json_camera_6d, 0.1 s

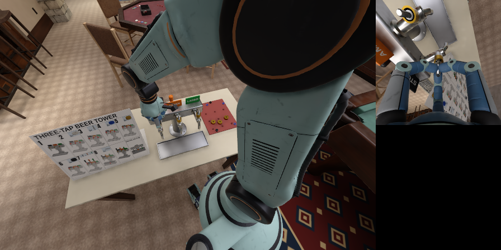R -138 -16 572, 0 53 85, -65 64 -40, 3, tips 0 -9 132, 8 4 132, -9 4 132. Base. Camera 741, 0 -53 -85
{"arm": {"position": [-0.138, -0.016, 0.572], "rotation": [0.757, 0.555, -0.345, -0.653, 0.641, -0.403], "gripper": 0.003, "thumb": [0.000, -0.009, 0.132], "index": [0.008, 0.004, 0.132], "middle": [-0.009, 0.004, 0.132]}, "base": [0.000, 0.000, 0.000]}

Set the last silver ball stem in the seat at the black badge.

{"arm": {"position": [-0.138, -0.014, 0.576], "rotation": [0.757, 0.555, -0.344, -0.653, 0.641, -0.403], "gripper": 0.000, "thumb": [0.000, -0.006, 0.129], "index": [0.002, 0.001, 0.127], "middle": [-0.002, 0.001, 0.128]}, "base": [0.000, 0.000, 0.000]}
